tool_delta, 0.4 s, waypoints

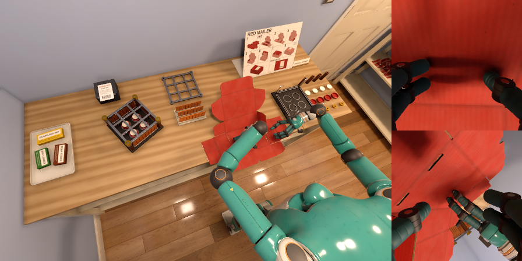R 530 894 405, -76 59 -29, -11 -54 -83, 59, tips 0 -38 145, 12 37 147, -12 37 147. L 351 953 383, -3 98 18, -95 3 -30, 59, tips 0 39 145, 12 -38 146, -12 -38 147. Base. Camera 974, 8 91 40, 100 -8 0

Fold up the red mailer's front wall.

R560540493496483552499t500501499i500500500m500501500 L502500510497499500506t500500500i500490502m500499500 B500500500
